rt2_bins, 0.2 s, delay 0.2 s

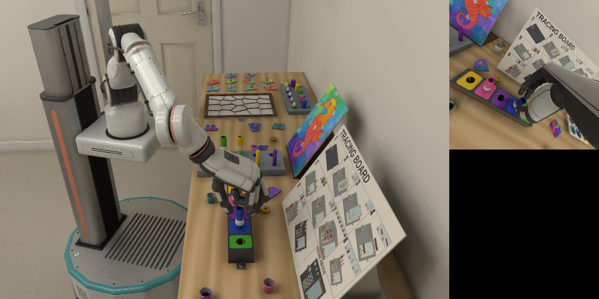R 630 -446 104, 2 1 -100, 96 29 3, 29, tips 21 41 176, 34 92 178, 9 92 178, -14 58 90, -31 56 82. Base. Camera 833 -1225 766, -25 82 -52, 96 28 -2

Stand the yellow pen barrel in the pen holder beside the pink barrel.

0 124 143 146 128 128 130 201 128 128 128 128 128 128 128 128 128 128 127 129 128 127 128 128 128 128
